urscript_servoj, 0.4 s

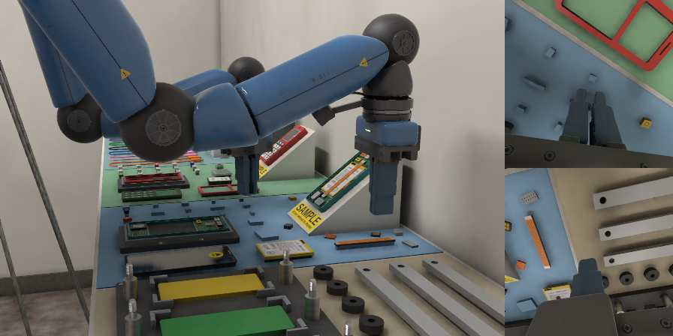R joints -2 25 89 0 -114 2, 570 -199 89, 0 0 -100, 0 -100 0, 0. L joints -7 5 105 0 -110 -60, 457 169 27, 0 0 -100, 92 40 0, 10. Torso joints 699. Base. Camera 224 -891 314, 22 95 -22, 97 -23 0
servoj([-0.0337, 0.4279, 1.5554, -0.0010, -1.9848, 0.0333]) # right
rq_move(255) # right
servoj([-0.1221, 0.0863, 1.8353, 0.0001, -1.9191, -1.0397]) # left
rq_move(228) # left
set_torso([0.699])
set_base([0.000, 0.000, 0.0000])

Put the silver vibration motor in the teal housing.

servoj([-0.2660, -0.0076, 1.9852, -0.0018, -1.9774, -0.9873]) # left
rq_move(255) # left
set_base([0.000, 0.000, 0.0002])
